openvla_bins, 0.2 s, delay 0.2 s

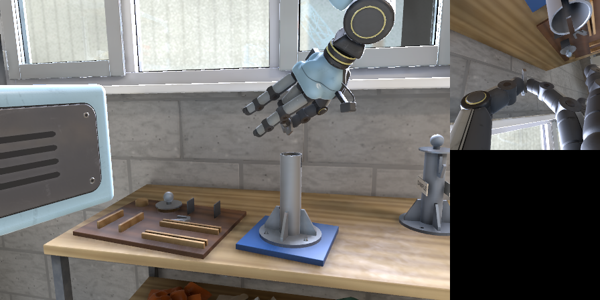R 154 -70 813, -35 60 72, -89 4 -46, 0, tips 0 -12 175, 30 99 175, 0 10 177, -30 103 173. Camera 340, -2 -98 -18

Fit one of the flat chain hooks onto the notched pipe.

140 134 103 150 89 141 0 128 128 128 128 128 128 128 128 128 128 128 128
